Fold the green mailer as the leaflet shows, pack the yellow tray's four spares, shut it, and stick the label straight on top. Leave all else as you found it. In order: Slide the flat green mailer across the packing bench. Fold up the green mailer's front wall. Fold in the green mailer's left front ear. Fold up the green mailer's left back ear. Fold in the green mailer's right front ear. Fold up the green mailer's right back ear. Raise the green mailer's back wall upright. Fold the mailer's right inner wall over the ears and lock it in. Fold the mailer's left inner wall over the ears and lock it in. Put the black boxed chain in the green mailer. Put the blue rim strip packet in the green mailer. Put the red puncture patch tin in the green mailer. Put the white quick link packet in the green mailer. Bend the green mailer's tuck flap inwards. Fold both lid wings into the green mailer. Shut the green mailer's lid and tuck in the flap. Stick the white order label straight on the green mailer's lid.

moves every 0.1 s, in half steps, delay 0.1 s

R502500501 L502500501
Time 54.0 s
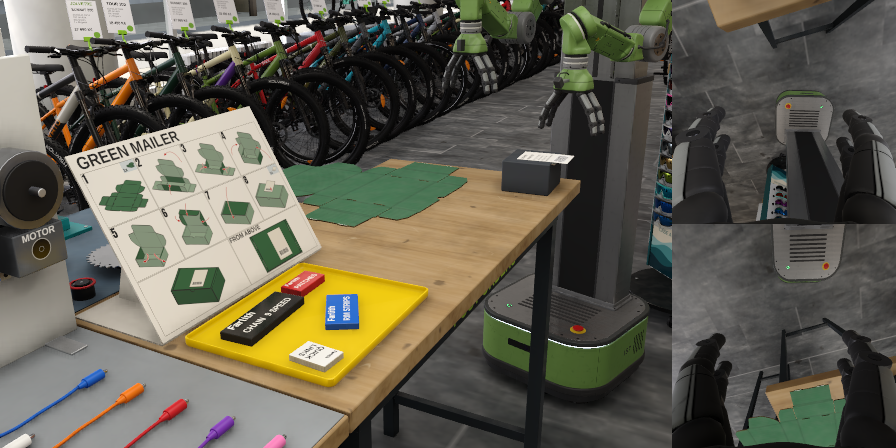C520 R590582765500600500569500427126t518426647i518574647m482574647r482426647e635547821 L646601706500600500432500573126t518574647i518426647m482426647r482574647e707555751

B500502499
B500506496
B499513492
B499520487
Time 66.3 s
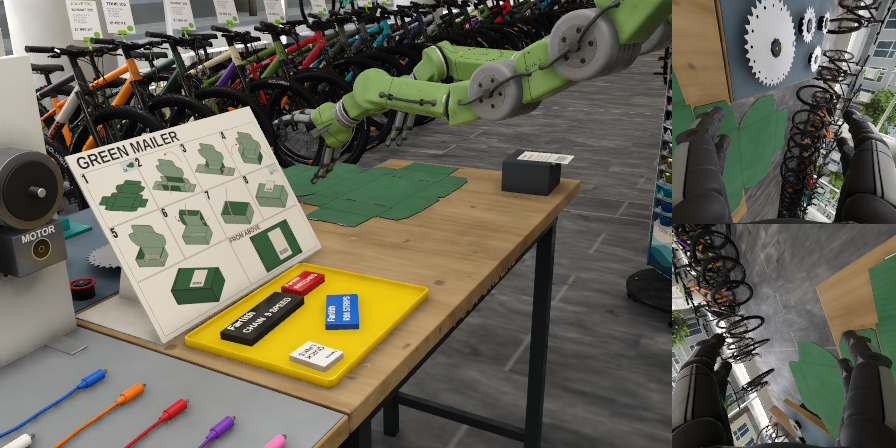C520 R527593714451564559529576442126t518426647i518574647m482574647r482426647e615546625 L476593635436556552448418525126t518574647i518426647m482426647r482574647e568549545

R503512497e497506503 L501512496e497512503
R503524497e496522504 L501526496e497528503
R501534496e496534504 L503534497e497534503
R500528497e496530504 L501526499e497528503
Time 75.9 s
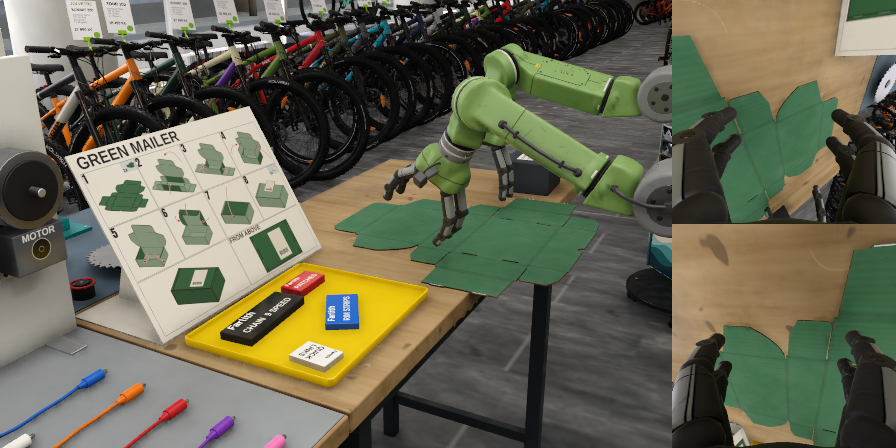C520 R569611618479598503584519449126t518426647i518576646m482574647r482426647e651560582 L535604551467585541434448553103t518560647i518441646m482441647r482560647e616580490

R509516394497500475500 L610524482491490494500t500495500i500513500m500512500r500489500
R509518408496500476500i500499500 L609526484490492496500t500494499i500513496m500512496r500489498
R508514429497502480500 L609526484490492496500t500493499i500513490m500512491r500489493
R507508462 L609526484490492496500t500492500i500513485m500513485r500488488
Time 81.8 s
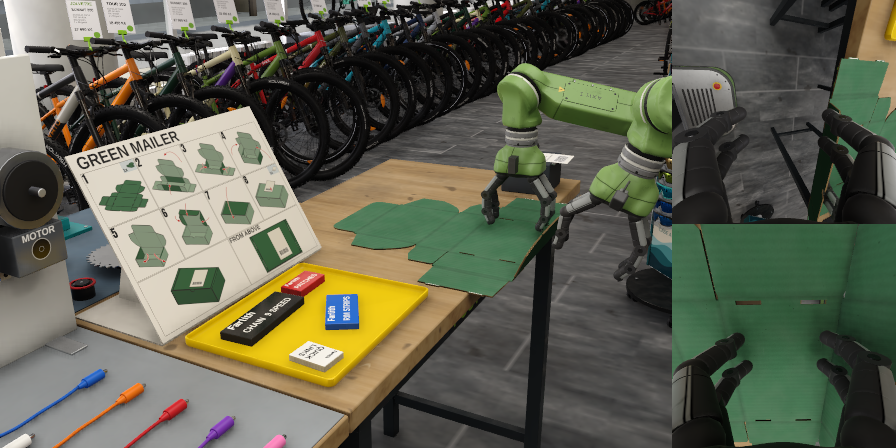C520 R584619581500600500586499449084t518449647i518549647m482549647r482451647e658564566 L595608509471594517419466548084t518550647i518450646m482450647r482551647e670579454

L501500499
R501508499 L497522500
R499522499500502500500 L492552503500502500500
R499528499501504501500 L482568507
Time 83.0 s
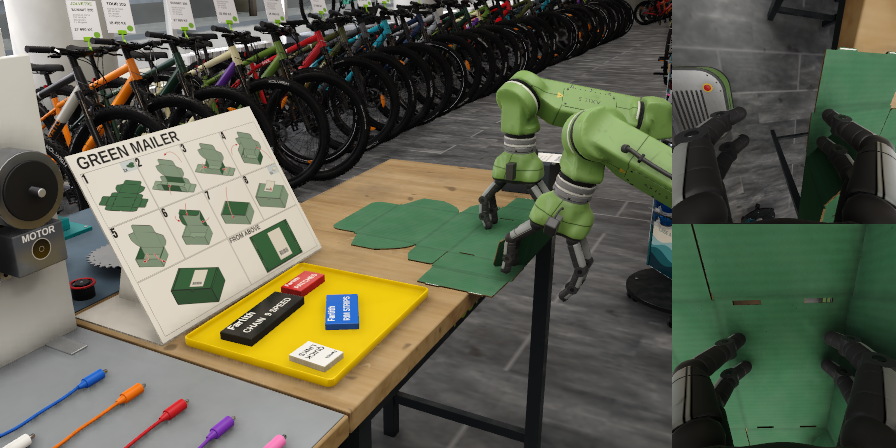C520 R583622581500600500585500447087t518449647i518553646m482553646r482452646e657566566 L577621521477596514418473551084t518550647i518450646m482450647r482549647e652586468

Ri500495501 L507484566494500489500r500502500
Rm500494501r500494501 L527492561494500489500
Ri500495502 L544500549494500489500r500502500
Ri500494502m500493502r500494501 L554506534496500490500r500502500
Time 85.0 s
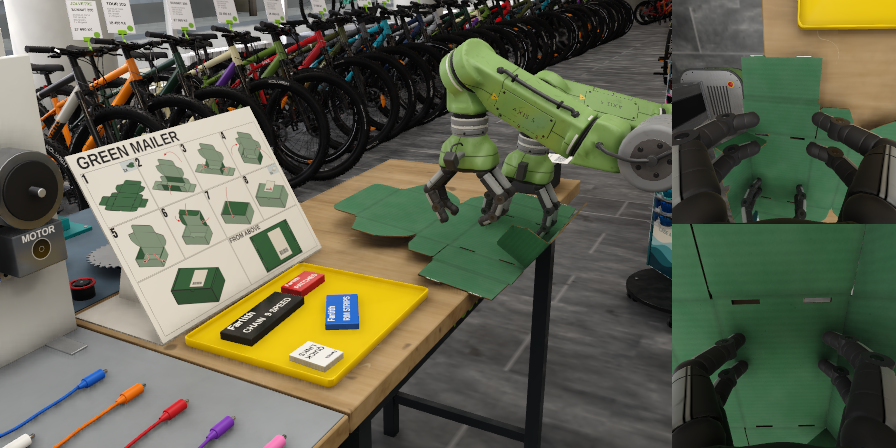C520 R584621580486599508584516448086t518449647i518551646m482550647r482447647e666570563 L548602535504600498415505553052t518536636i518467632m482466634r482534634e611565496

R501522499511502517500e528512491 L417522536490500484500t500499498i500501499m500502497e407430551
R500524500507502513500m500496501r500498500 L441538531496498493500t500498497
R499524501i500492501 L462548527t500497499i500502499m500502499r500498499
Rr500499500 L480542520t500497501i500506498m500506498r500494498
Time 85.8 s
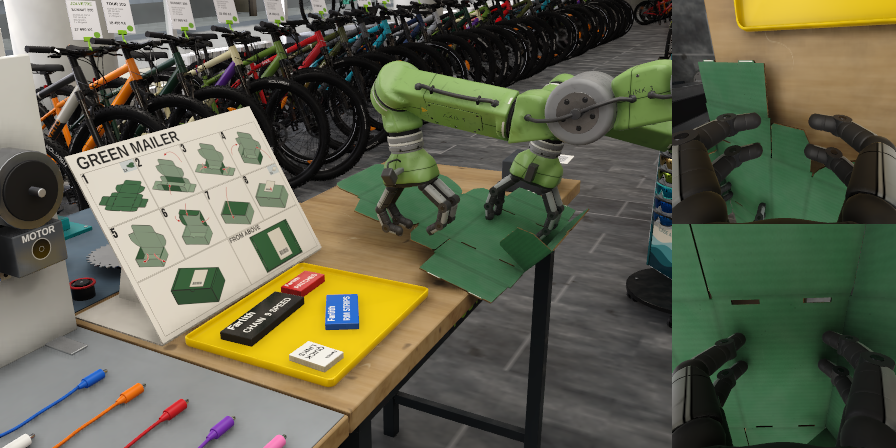C520 R584620580477596513582527450086t518449647i518551646m482550646r482447646e673572561 L532610544515599491416517552047t518532631i518469630m482469630r482531630e587551509

hold
Rm500498501r500503501
hold
Ri500491501r500503501 L496504501
Ri500490501 L494504503
Rr500504501 L494504503
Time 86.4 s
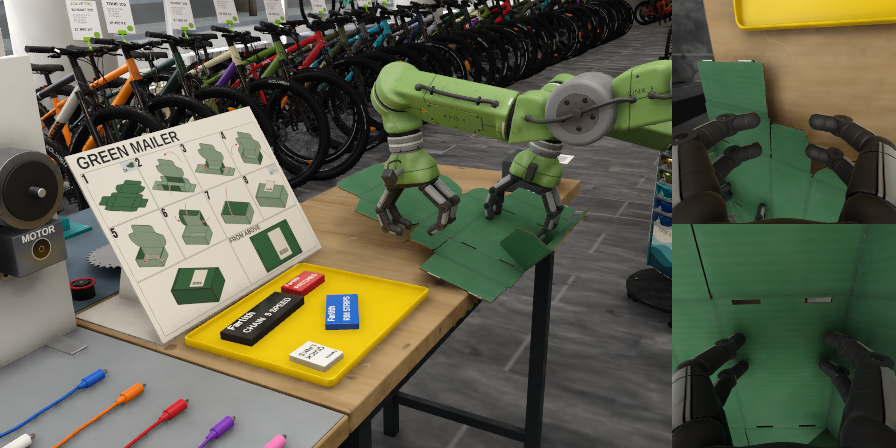C520 R584620580477596514582527450086t518449647i518552647m482550647r482447646e673572561 L532611544515599491416517552047t518532631i518468631m482468631r482532630e588551509

hold
Rr500505501
Ri500489501 L497502500
Rr500506501 L497504500
Rm500498501 L493520501
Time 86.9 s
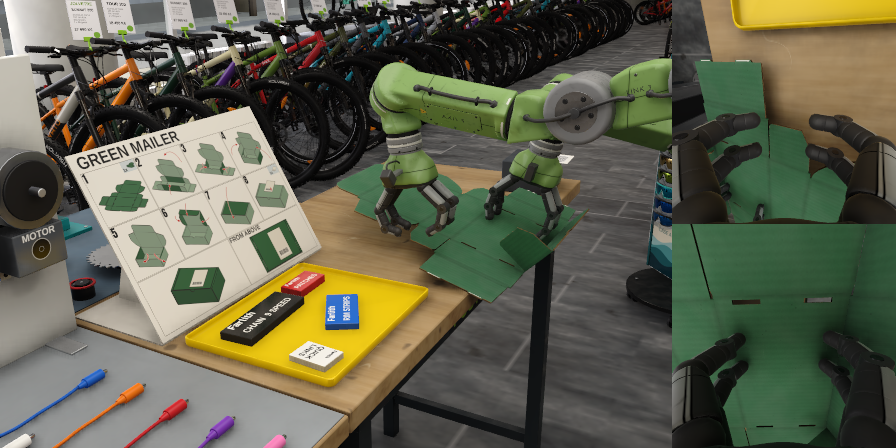C520 R584620580477596513582527450086t518449647i518552647m482550647r482447646e673572561 L531611544515599491416517552047t518532631i518468631m482468631r482532630e587551509

L490538504
Rr500507501 L496542501
Ri500488501 L506534494
Rr500507501 L518518487
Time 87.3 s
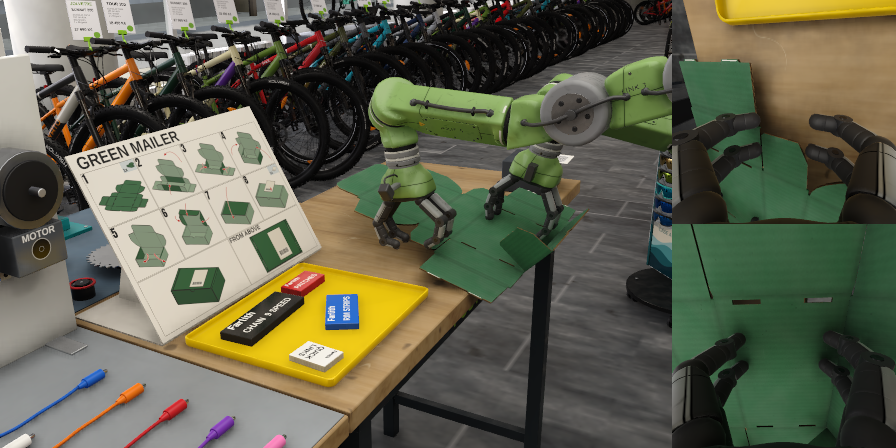C520 R584620580477596513582527450087t518449647i518552646m482551647r482448646e673572561 L531618544515598491416517552047t518532631i518468631m482468631r482532630e586551509

Rr500508501 L527498484501500504500
Ri500487501 L528474494503500508500
L528454506506500511500
Ri500487501r500509501 L528450522509500511500
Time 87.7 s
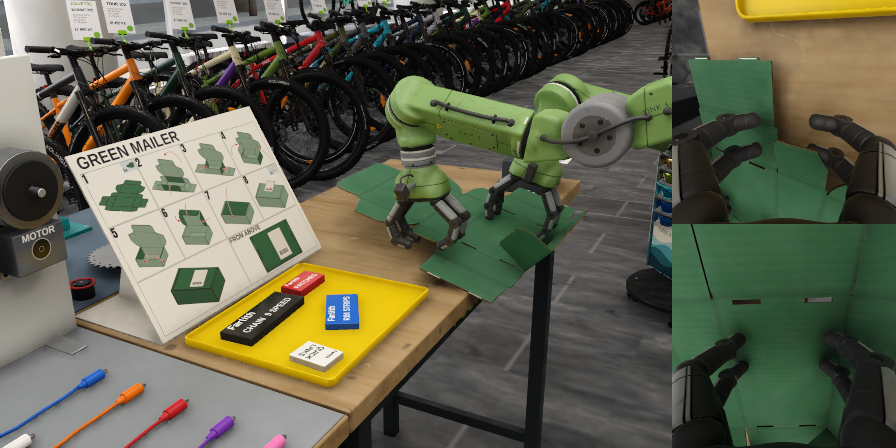C520 R584620580477596513582527449086t518449647i518552646m482551647r482448646e673572561 L536615542510599493415512552047t518532631i518468631m482468631r482533631e593559506

Ri500487501 L534460537509500511500r500499500
L536478549509500511500
Ri500486501r500509501 L534494556506500511500
L529512556504502510500
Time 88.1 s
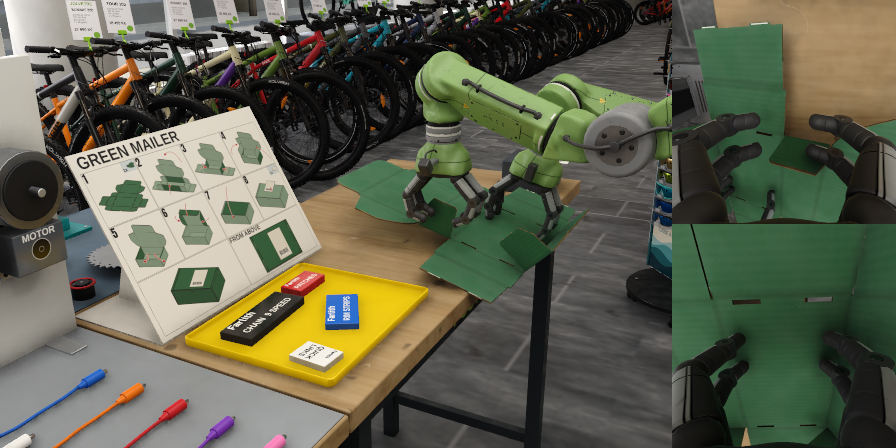C520 R584620580476596514582527449086t518449647i518551646m482551647r482448646e673572561 L544608550501600500415501552047t518532631i518468631m482468631r482532631e602562505

Rr500510501 L524528555506502508500
L516540547506500506500
L509544537504500504500
Rr500509501 L503532523
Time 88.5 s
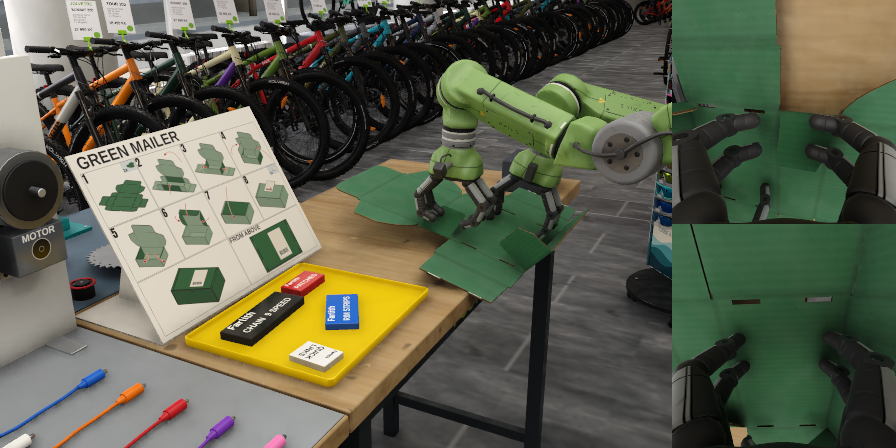C520 R584620580477596513582527449085t518449647i518551646m482550647r482449647e673572561 L548613561495600503415494552047t518532631i518468631m482468631r482532631e606566508

Ri500486501
L496492493
L493478482499500499500
R499524501501500499500 L489468469499500496500
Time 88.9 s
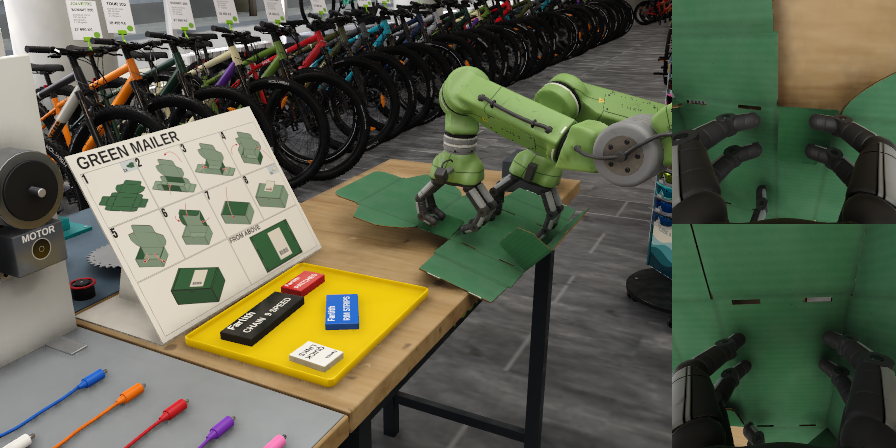C520 R584620580477596513582526449085t518449647i518551646m482550647r482451647e673572561 L548614562494600504415493553047t518532631i518468631m482468631r482531630e607567508

R497522503497500492500r500506500 L484464462496500493500
R496522504491500483500 L486458463496500493500
R494520506487500479500i500487501m500499500 L491452466496500493500t500501501i500498502m500498502r500502502
R496514504487500476500r500505501 L507452476t500504507i500493510m500493510r500507510
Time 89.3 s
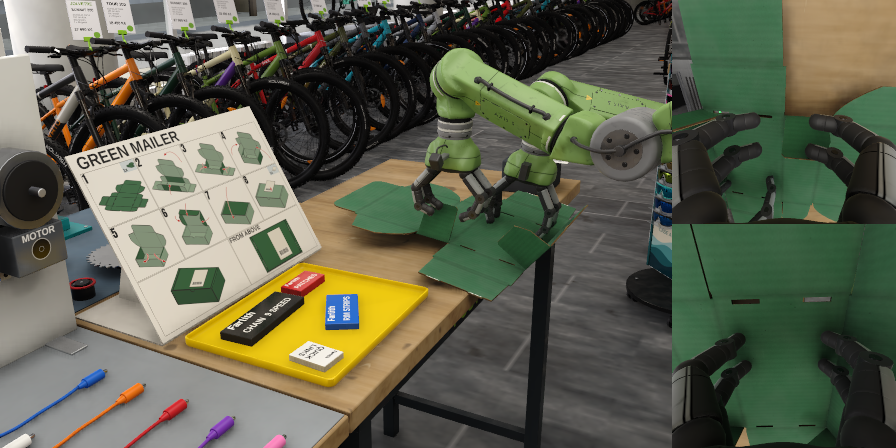C520 R583620580486599508584516448084t518449647i518549647m482550647r482451647e668570562 L546606554498600502415497553048t518532631i518468631m482468631r482532631e605564506

R497506503487500479500i500488501m500499500 L525456486497500497500t500511514i500488515m500488515r500512515
R506476508491500486500r500503501e477492509 L547476501t500516513i500489511m500489511r500511511e527482496
R518438513i500492500m500501500r500501500e494504506 L564496515i500489506m500489506r500511506e538488496
R538412513501500504500i500506500r500496500 L572512524499500499500
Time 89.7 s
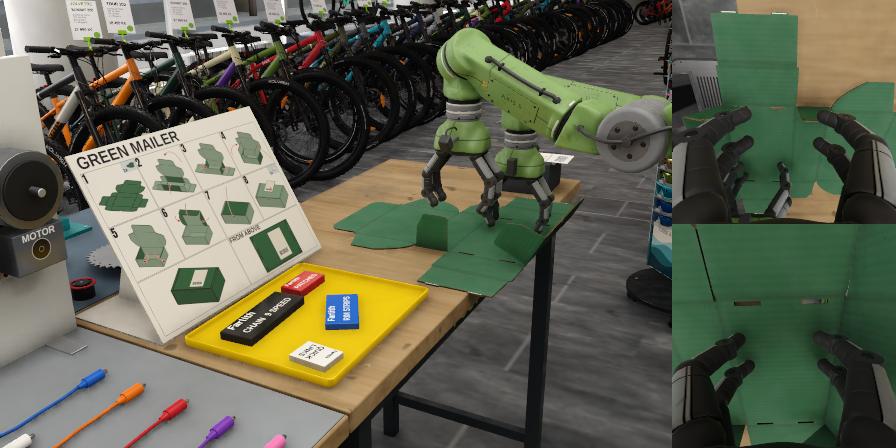C520 R584618581501600500585499447074t518449647i518539648m482549647r482455648e659565566 L552599553500600500415500553075t518546645i518455645m482455645r482545645e608560504

R559412511503500506500i500511499r500495499 L569522524
R586444507507500510500i500510499m500501500r500495499 L558538521t500501500m500499500
R607484499510500516500i500506499 L544554518
R620510495511500517500 L531560514
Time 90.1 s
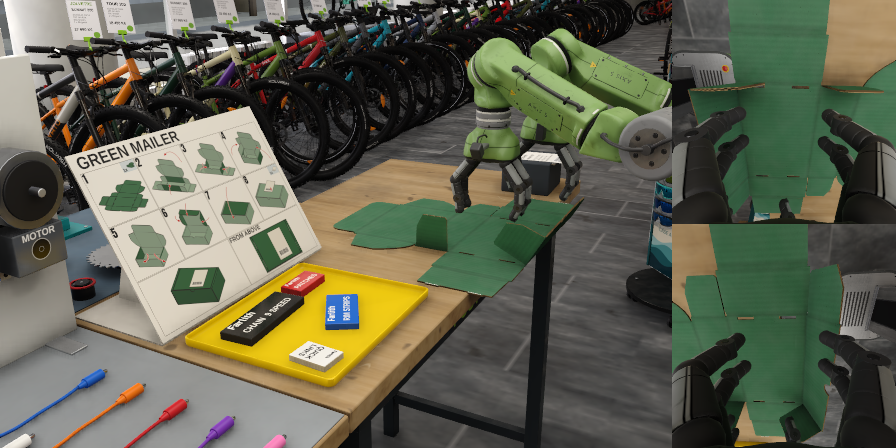C520 R598603583493600503585507447083t518449646i518548647m482550647r482450647e669565564 L566606558500600500415500553084t518550646i518450647m482449647r482551647e616564503

R622518494511500517500 L521556510
R624520494511500517500 L513548504
R623520492511500517500 L507538501
R615516492511500517500e654488450 L503522500
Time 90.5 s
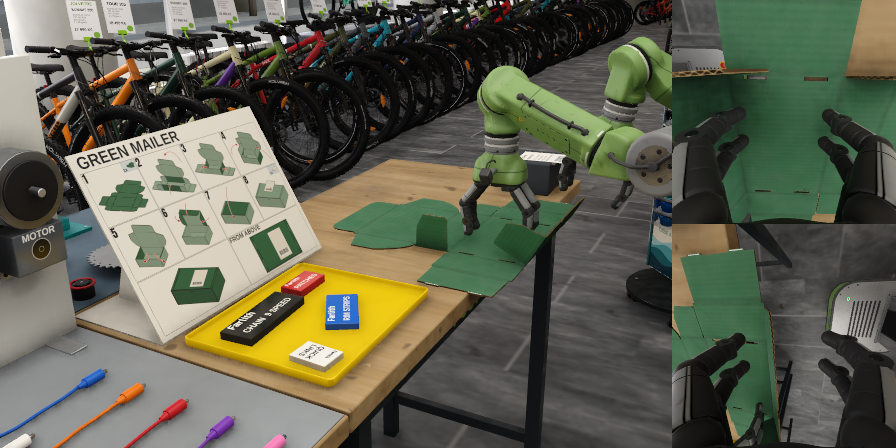C520 R623607583479597512583524449085t518449646i518550646m482550647r482449647e701573556 L570617560500600500415500553085t518550647i518449647m482449647r482551647e619570503

R602514494511500514500e636486451 L501508499e500502500
R566508495507500510500
R528504497 L500500497
hold
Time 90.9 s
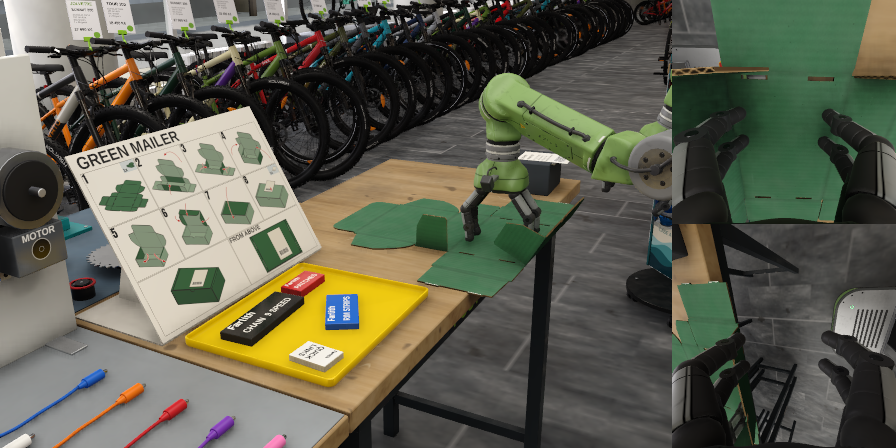C520 R641609582470594518580535451085t518449646i518550646m482550647r482449647e728571547 L570619559500600500415500553085t518550647i518449647m482449647r482551647e619571502

Re499512504
R501500499
hold
hold
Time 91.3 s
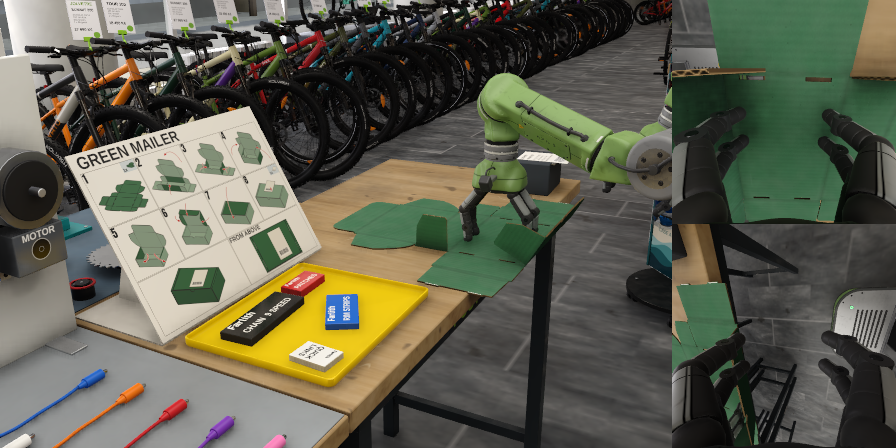C520 R640609582470594518580534451085t518449646i518550646m482550647r482449647e729571546 L569619560500600500415500553085t518550647i518449647m482449647r482551647e619571502

hold
L501498499
L503496497
L504496496
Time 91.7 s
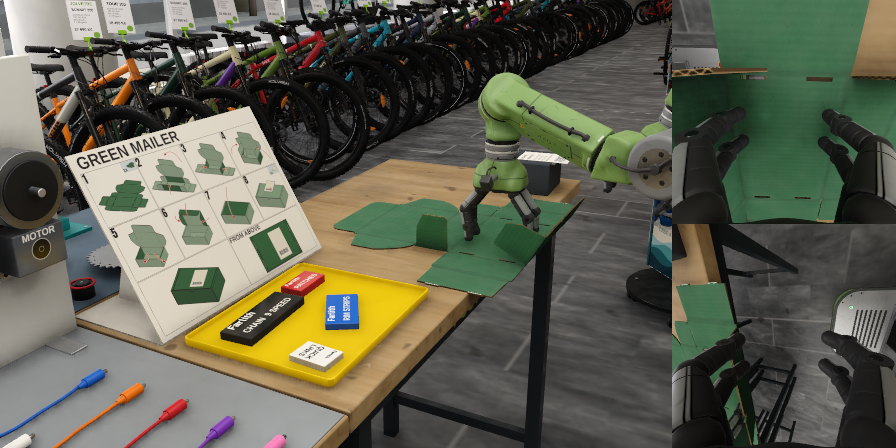C520 R641609582470594518580534451085t518449646i518550646m482550647r482449647e729571546 L570619560500600500415500553085t518550647i518449647m482449647r482551647e619571502

hold
hold
R499530501 L503512500
R492562506 L501524501
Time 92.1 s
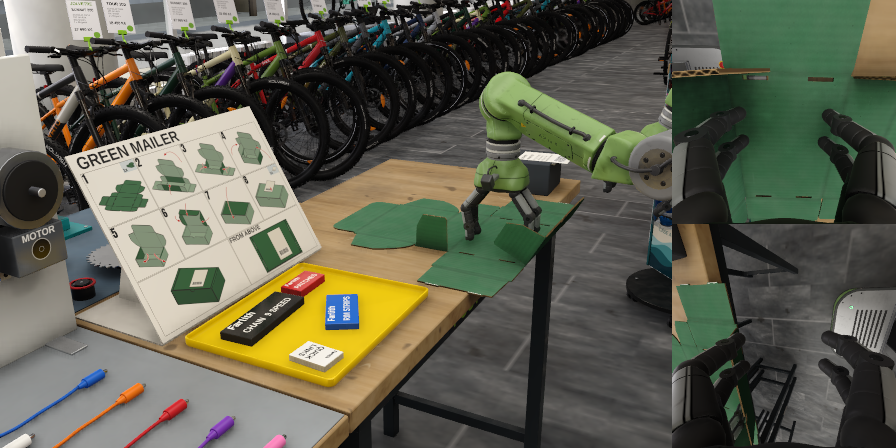C520 R641609582470594518580535451085t518449646i518550646m482550647r482449647e729571546 L570619559500600500415500553085t518550647i518449647m482449647r482551647e620571502

R482570513501500499500 L503528503
R469562520 L503524503
R456542530 L506526500500498500500
R446520537499500499500 Li500502501m500502501
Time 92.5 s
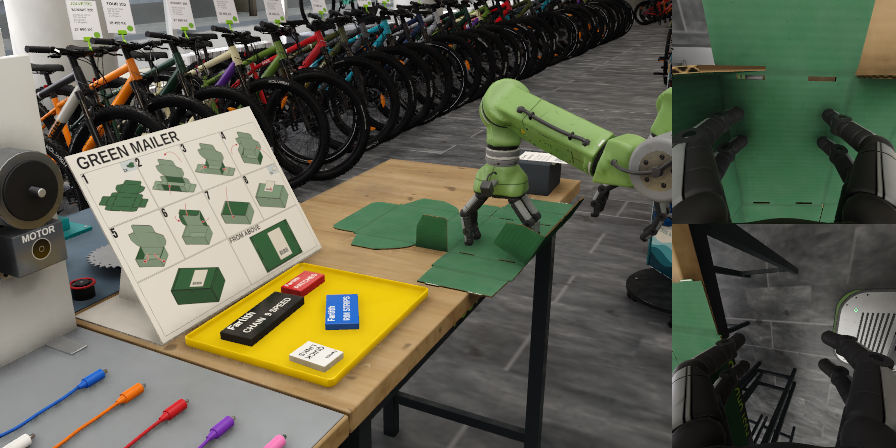C520 R636624585471594518580534451085t518449646i518550646m482550647r482449647e726575547 L570621560500600500415500553086t518550647i518448646m482448646r482549646e619572502

R442492538496500493500 Li500503501
R441474531493500490500 Lm500502501
R436468516493502490500 Lm500503501r500502501
R435470498493502490500 Li500504502
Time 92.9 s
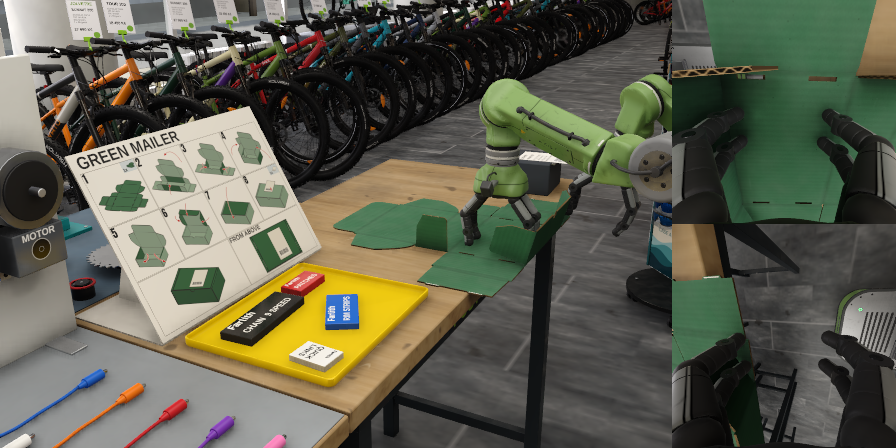C520 R624622592476596515582528450085t518449646i518550646m482550647r482451647e709579552 L570621560500600500415500552086t518550647i518448646m482448646r482549646e619572503

R438476475494500489500 Lm500504502
R446484458494498489500r500498500 Li500505502r500503501
R463494444493500490500r500497500
R480502438493500490500 Lm500505501
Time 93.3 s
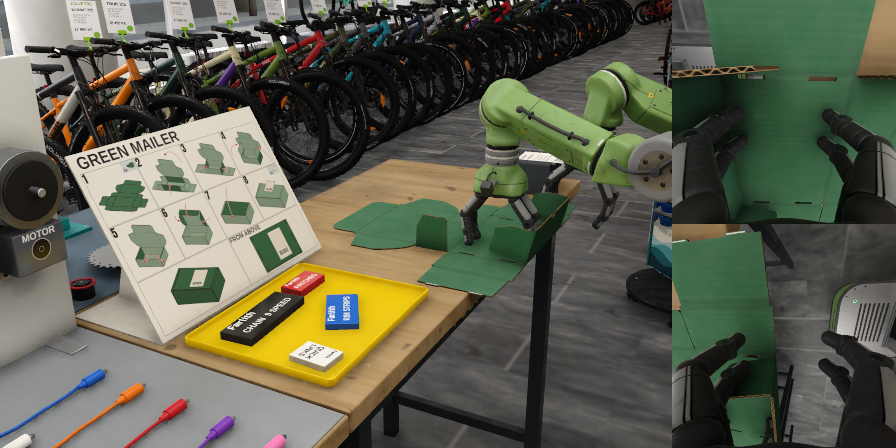C520 R612617585484598511584519449085t518449646i518550646m482550647r482450647e694578558 L570621560500600500415500552086t518550647i518448646m482448647r482549646e619572503

R500512441494500492500 Li500506501
R511516449 Lr500504501
R511512472r500501500
R503504497 Li500506501m500506501r500504501
